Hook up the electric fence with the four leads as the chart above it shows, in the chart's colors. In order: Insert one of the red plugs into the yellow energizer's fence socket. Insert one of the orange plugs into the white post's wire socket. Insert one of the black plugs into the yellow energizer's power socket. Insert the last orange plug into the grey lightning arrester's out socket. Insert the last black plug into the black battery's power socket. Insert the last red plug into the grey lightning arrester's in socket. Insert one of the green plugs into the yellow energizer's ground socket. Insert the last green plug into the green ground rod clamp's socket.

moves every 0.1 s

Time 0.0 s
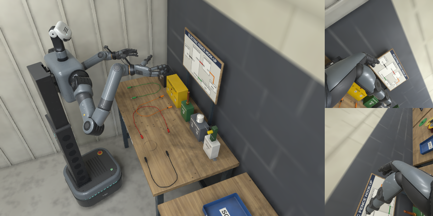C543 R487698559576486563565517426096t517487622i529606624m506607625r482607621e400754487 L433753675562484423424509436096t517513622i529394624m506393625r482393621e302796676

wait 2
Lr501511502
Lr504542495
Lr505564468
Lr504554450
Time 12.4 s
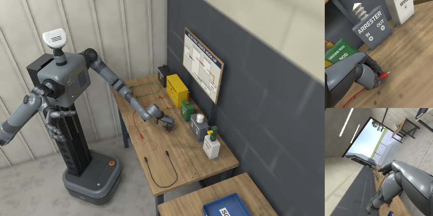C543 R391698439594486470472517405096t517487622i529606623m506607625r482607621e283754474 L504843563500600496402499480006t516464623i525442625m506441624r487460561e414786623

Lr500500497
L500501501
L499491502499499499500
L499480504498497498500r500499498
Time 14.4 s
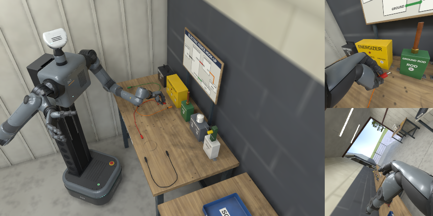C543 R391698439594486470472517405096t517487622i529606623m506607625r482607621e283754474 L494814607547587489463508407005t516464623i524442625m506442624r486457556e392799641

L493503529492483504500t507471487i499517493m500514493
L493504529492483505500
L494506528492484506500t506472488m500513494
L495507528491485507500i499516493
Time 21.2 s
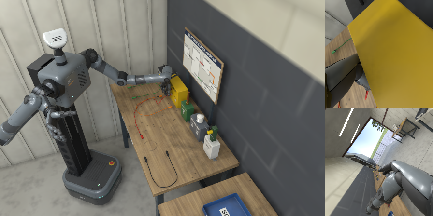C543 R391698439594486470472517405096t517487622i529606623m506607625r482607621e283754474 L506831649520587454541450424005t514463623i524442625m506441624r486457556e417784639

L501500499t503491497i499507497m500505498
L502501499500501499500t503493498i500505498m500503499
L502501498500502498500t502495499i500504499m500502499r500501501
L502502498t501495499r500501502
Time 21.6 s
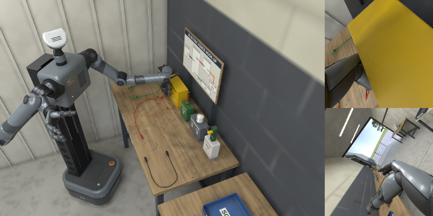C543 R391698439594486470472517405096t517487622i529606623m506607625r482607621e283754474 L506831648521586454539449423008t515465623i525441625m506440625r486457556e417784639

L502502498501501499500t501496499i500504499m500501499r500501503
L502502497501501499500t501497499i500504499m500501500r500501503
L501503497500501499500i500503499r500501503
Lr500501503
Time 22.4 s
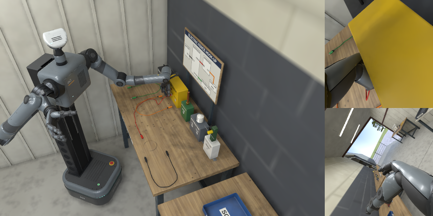C543 R391698439594486470472517405096t517487622i529606623m506607625r482607621e283754474 L506831648522586454538449423009t516466624i525440625m506440625r487459562e416785639

hold
L499501498r500500501
L500500499
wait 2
L500500499t500485495i499508498m500505498
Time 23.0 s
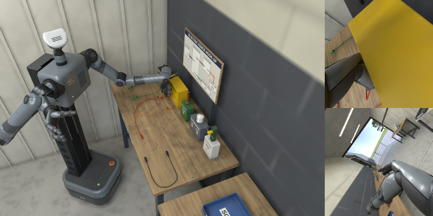C543 R391698439594486470472517405096t517487622i529606623m506607625r482607621e283754474 L506831648521586454538449423009t516466624i525440625m506440625r487459563e416785639

Lt503469486i499517494m500513494r500500499
Lt507455473i498526488m500521488r500500497
Lt508454470i498528486m500523486
Li498529485r500500497
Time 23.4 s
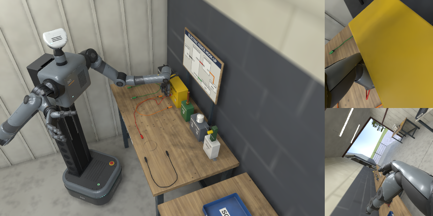C543 R391698439594486470472517405096t517487622i529606623m506607625r482607621e283754474 L506831648521586454538449423003t513460622i525440625m506442624r487459561e416785639

Li497530485r500500497
Lt512464476i498527486
Lt512464475i498527486m500522486r500499498
hold
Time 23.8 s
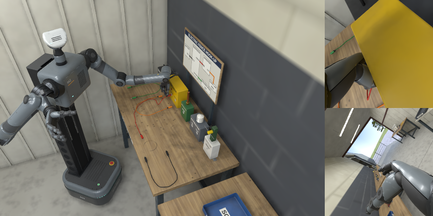C543 R391698439594486470472517405096t517487622i529606623m506607625r482607621e283754474 L506830648522586454538449423000t512455620i524446623m506445623r487459558e416785639

Lt512463476i498524488m500520487r500499499
L501503498t509474485i499515492m500512492r500500501
L501503500t505499500i500501499m500500499r500501505
L502503499t503518505i501489502m500492502
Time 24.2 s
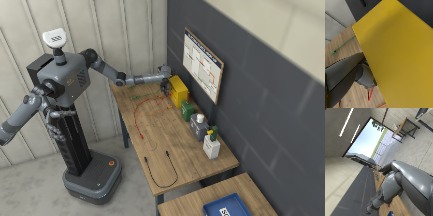C543 R391698439594486470472517405096t517487622i529606623m506607625r482607621e283754474 L505829649522586454538449423000t514452619i524447623m506443623r487459560e415785640

L502503499500500500500t503520505i501487502m500492502r500501506
L501504498t504522505r500500505
L501503498501500499500t502515502r500500504
L500503498501500497500t501505501i500499500
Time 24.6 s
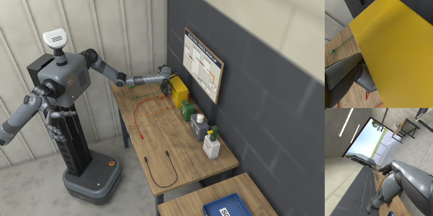C543 R391698439594486470472517405096t517487622i529606623m506607625r482607621e283754474 L506831647522586455537449422022t518474624i525435625m506436625r487460566e415786639

L500503499501500497500t499499500
R500500501 L499502500t499496500
L500500500500500499500
R501500500
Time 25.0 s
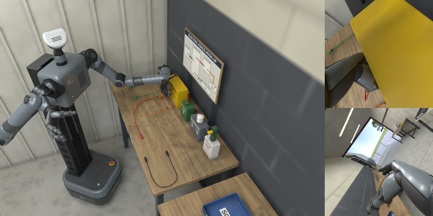C543 R391698439594486470472517405096t517487622i529606623m506607625r482607621e283754474 L506831647524586455536449422019t517471624i525436625m506436625r487460567e414787639

hold
R499500500 L500500499500501500500t500497500i500503500m500503500
Lt500494500i500505500m500506500
R499500500 L500500500500500500500
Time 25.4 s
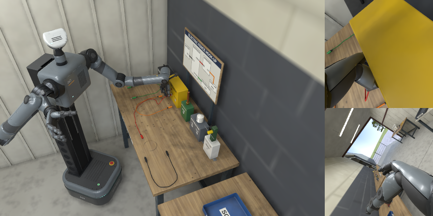C543 R391698439594486470472517405096t517487622i529606623m506607625r482607621e283754474 L506831647524586455536449422012t517468624i525439625m506440625r487460567e414787639

L500500500t500494500i500505500m500506500
Lt500500499i500501500m500506500
Lt500496499i500502500m500502499
Lt501491497i500503498m500503497r500500498
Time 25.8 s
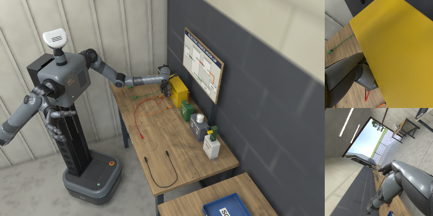C543 R391698439594486470472517405096t517487622i529606623m506607625r482607621e283754474 L506831647524586455536449422010t517468624i525440625m506443625r487460567e414787639

Lt501488496i500504498r500500497
Lt501490497m500503498
Lt501492498r500500497
Lr500500497
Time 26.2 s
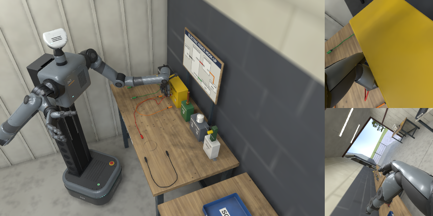C543 R391698439594486470472517405096t517487622i529606623m506607625r482607621e283754474 L506831647524586455536449422008t517466623i525440624m506442624r487460563e414787639

Lt501492498
Lt501491498r500500497
Lt502487496i500506498m500506497
Lt503474490i499512496m500512495r500499498
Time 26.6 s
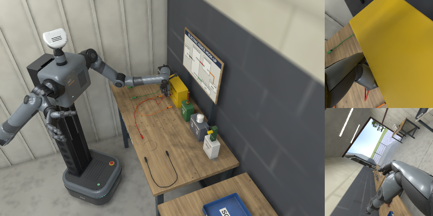C543 R391698439594486470472517405096t517487622i529606623m506607625r482607621e283754474 L506831647524586455536449422008t517466624i525440624m506442624r487459560e414787639

Lt506461480i498520492m500519490
Lt507458475i498522490m500521488r500499498
Lt508457475i498523490m500521488r500499498
Li498523489
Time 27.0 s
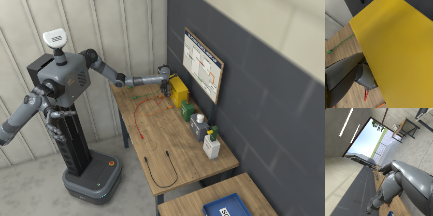C543 R391698439594486470472517405096t517487622i529606623m506607625r482607621e283754474 L506831647524586455536449422005t516464623i525441624m506443624r487458558e414787639

Lr500499499
Lt508458475r500499499
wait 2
L500500501500500501500
L500499501499500502500
L500499500499500502500
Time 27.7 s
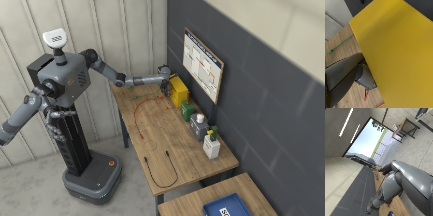C543 R391698439594486470472517405096t517487622i529606623m506607625r482607621e283754474 L506831647523586455537449422005t516464623i525441624m506442624r486457556e414786639

L501499501499500502500
L503499501
L506499502500500500500t509456473i498524488m500523486
L510499503501500499500t510454470i498526487m500525485
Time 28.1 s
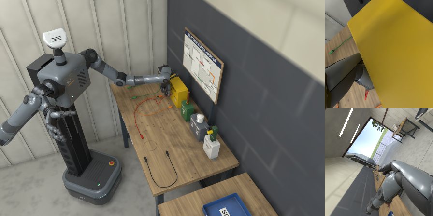C543 R391698439594486470472517405096t517487622i529606623m506607625r482607621e283754474 L506831647521586454538449423005t515464623i525441624m506442624r486457556e416785639

L512499503501500498500
hold
L510498503t510454470i498525488m500525485
hold
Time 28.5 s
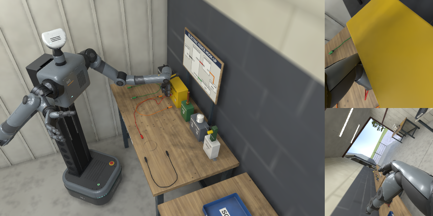C543 R390698439594486470472517405096t517487622i529606623m506607625r482607621e283754474 L507831648521586454538450422005t514463623i525441624m506442625r486457556e417784639

hold
hold
hold
L507499501501499497500
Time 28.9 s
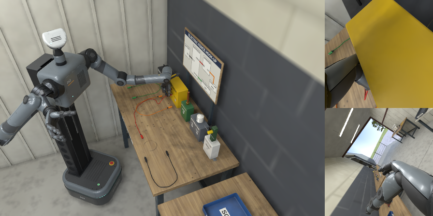C543 R390698439594486470472517405096t517487622i529606623m506607625r482607621e283754474 L508831648521586454538450422005t514463623i525441624m506442625r486457556e417784639

L507500500501499496500e497503503
L507500500501499496500e496503503
L507500500501499496500
hold
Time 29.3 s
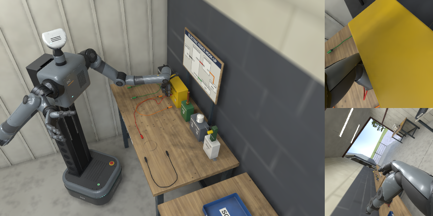C543 R390698439594486470472517405096t517487622i529606623m506607625r482607621e283754474 L508831648525586456538449422005t514463623i525441624m506442625r486457556e416785640

L509500501
hold
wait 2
L510500501
hold
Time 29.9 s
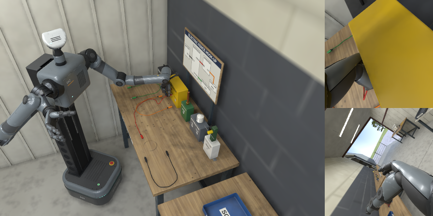C543 R390698439594486470472517405096t517487622i529606623m506607625r482607621e283754474 L508831648525586456538449422005t514463623i525441624m506442625r486457556e416785640

L506500500
L502500499
L500500499500500499500
L499500499
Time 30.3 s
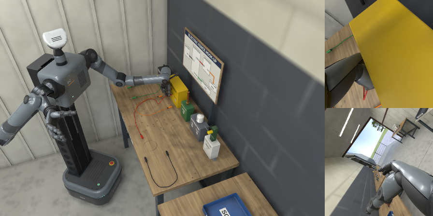C543 R391698439594486470472517405096t517487622i529606623m506607625r482607621e283754474 L507831648526586456537449423005t514463623i525441624m506442625r486457556e415786640

R500500499
hold
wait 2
Lt504474489i499514495m500513494
L501500499t500499500i500501500m500501500
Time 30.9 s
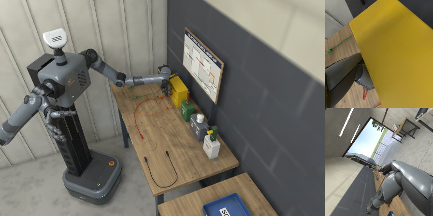C543 R391698439594486470472517405096t517487622i529606623m506607625r482607621e283754474 L507831648526586456537449422005t515463623i525440625m506442625r486457556e414786640

Lt500501500i500499500m500499500
L500500499t500501500i500498500m500499500
L500501499t500501499i500498499m500498499
L499500499t500502499i500498499m500498499
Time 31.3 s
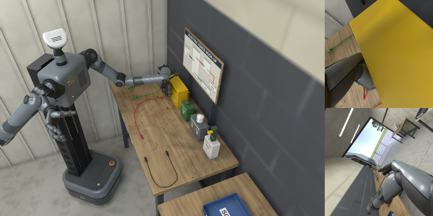C543 R391698439594486470472517405096t517487622i529606623m506607625r482607621e283754474 L507831648526586456537449422011t515466623i525438625m506439625r486457556e414787640

L496496500t501509500i501493500m500493500r500501504
L491492501m500493500r500502506
L483488500501500496500t501506501i500496500m500496500r500503507
L475487497503500493500t501501501i500501500r500502506
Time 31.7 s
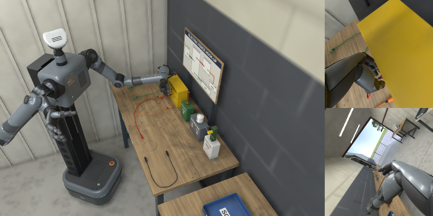C543 R391698439594486470472517405096t517487622i529606623m506607625r482607621e283754474 L504828647528585456536448422025t516474623i525431625m506433625r487459562e410790640

L470488494504500490500r500501504
L469490491505501489500t501499500r500500503e456522501
L472492491504501489500e458517507
L477494493503500491500e466511512
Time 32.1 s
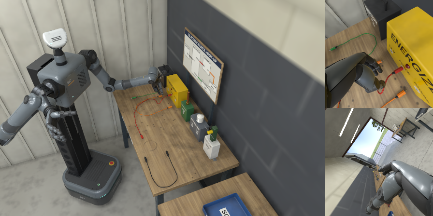C543 R391698439594486470472517405096t517487622i529606623m506607625r482607621e283754474 L491823645542582462527449419023t517473624i525433625m506433625r487460566e392799641

L487497496502500495500e481506509
L496499499
hold
hold
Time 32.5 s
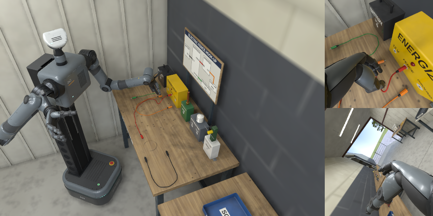C543 R391698439594486470472517405096t517487622i529606623m506607625r482607621e283754474 L488822644546581464525449418023t517473624i525433625m506433625r487460567e387801643

hold
Rr500499500
Rr502480501
Rr504448488
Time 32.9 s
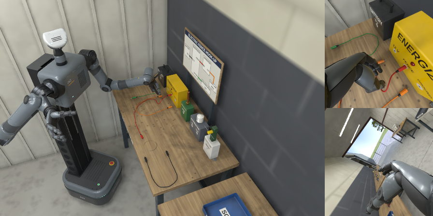C543 R391698439594486470472517405096t517487622i529606623m506607625r482603622e283754474 L488822644546581464525449418023t517473624i525433625m506433625r487460567e387801643

Rr505437459
Rr503455448
Rr501483458
Rr500498481
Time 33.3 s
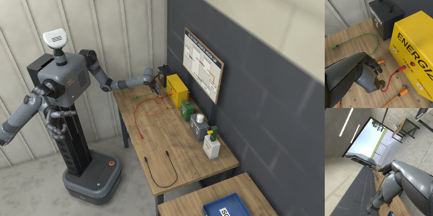C543 R391698439594486470472517405096t517487622i529606623m506607625r487540573e283754474 L488822644546581464525449418023t517473624i525433625m506433625r487460567e387801643

Rr500500493
Rt500502501i500498501m500497500r500500498 L500500499
Rt500508502i499492501m500492500 L496500491503502500500
Rt500511502i499489501m500488500 L492501481507503500500
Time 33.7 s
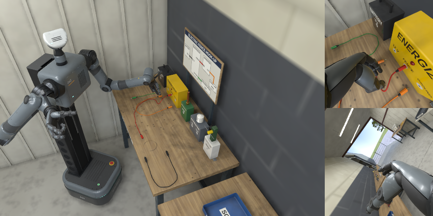C543 R391698439594486470472517405096t517490623i529603624m506604625r487540567e283754474 L487822643545582464524450417023t517473624i525433625m506433625r487460567e387801643

Rt500511501i499489500m500488500 L487501469510505500500e491502497
Rt500512500i499489500m500488500 L483501461512507500500e490502501
Rt500510500i499488500m500488500 L481502458510509500500e491501505
Rt500511500i499488500m500488500 L482503458505510500500e492502502
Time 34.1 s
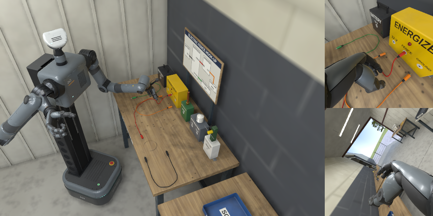C543 R391698439594486470472517405068t517504624i527588625m506589625r487540567e283754474 L480823628543586473516464408023t517473624i525433625m506433625r487460567e383802643

Rt500512500i499488500m500488500 L482503459501511500500e491503497
Rt500511500i499488500m500488500 L482503459498512501500e491503495
Rt500510500i499488500m500488500 L483502460494512502500e494500503
Rt500509500i499490500m500489500 L484503464491512503500e496500506
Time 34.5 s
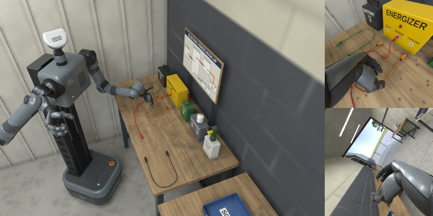C543 R391698439594486470472517405041t517517624i526573625m506574625r487540567e283754474 L473824610537586465500462407023t517473624i525433625m506433625r487460567e379802643

Rt500509500i499495500m500495500 L486503469489512504500e494501501
Rt500499500i500499500m500499500 L488502474488511504500e493502497
Rt501512497i499492498m500493498r500500498 L491501480490508503500e496500499
Rt500502500i500498500m500498500r500500499 L494501487493505503500e499499503
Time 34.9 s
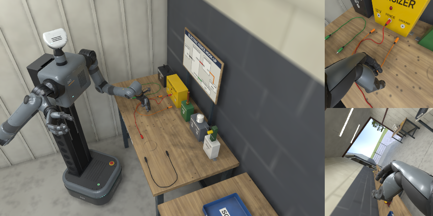C543 R391698439594486470472517405028t517523624i525567625m506568624r487540567e283754474 L467825597526581447489448415023t517473624i525433625m506433625r487460567e377803643

Rt500512498i500495499m500495499 L497500494496503502500
Rt502525491i499489496m500489495r500500498
Rt500502500i500499500m500499500r500500501
Rt499492502i500505501m500504501
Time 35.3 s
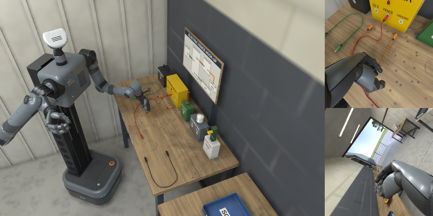C543 R391698439594486470472517405000t518543619i525557622m506558621r487540565e283754474 L466825596523579444487445417023t517473624i525433625m506433625r487460567e377803643

hold
R500495500e500495500 L500495500e501495500
R500487500m500502501e500487500 L500487500e501487500
R500479500e500480499 L500479500e501481500
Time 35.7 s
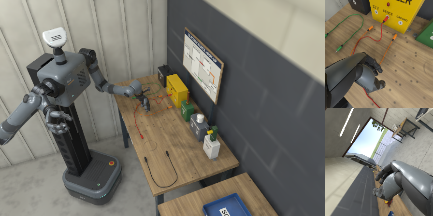C543 R391696439594486470472517405023t516527623i525566624m506566624r487540567e283751474 L466822596523579444487445417023t517473624i525433625m506433625r487460567e377800643

R499475501e502477498 L500475500e501479499
R499475501e502477498 L500475500e501479499
R500477500e501478499 L500478500e500479500
R500482500e499481501 L500483500e499479501
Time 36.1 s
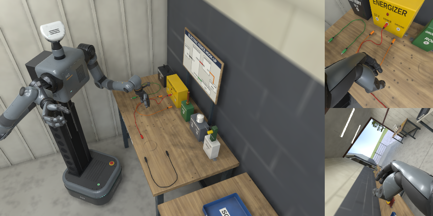C543 R391685439594486470472517405023t516527624i525566624m506567625r487540567e284741473 L466811596523579444487445417023t517473624i525433625m506433625r487460567e378791643

R500491500e497488503 L500491500e498484502
Le498493501
hold
hold
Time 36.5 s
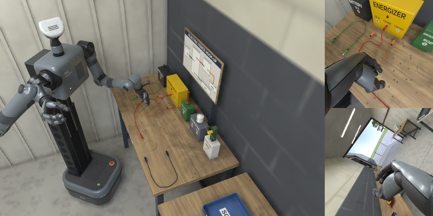C543 R391683439594486470472517405023t516527624i525566624m506567625r487540567e283738474 L466809596523580444487445417023t517473624i525433625m506433625r487460567e377787644

hold
hold
B500500503
B502500509
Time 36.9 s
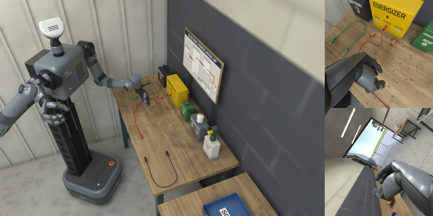C543 R391683439594486470472517405023t516527624i525566624m506567625r487540567e283738474 L466809596523579444488445417023t517473624i525433625m506433625r487460567e377787644

B503500519
B505500529
R503500501 L502501501 B506500537
B508500544
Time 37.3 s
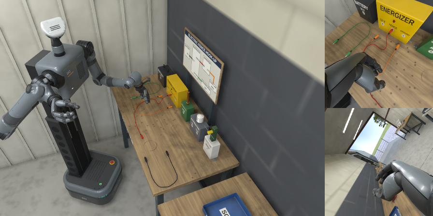C543 R404683443596486477480517404023t516527624i525566624m506567625r487540567e294738470 L467809605527579446494445417023t517473624i525433625m506433625r487460567e374787646

R502499501 B509500551
R501499501 L500499501 B510501558
R501500501 B510501564
L500500501 B511501569
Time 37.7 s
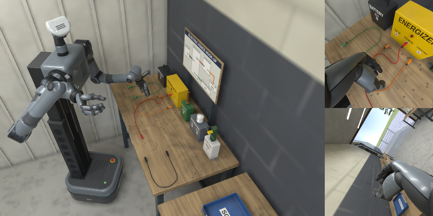C543 R432683457599486494496517402023t516527624i525566624m506567625r487540567e318738464 L466809627536579451508445417023t517473624i525433625m506433625r487460567e368787652

B513501573
B514501578
R502500501 L500501501 B514501581
B514501583
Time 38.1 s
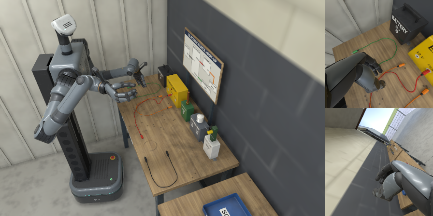C543 R464683482598486516519517403023t516527624i525566624m506567625r487540567e352738464 L459809656546580461527445421023t517473624i525433625m506433625r487460567e357787658

B514501583
L499499501 B514501583
B514501583
B514501581
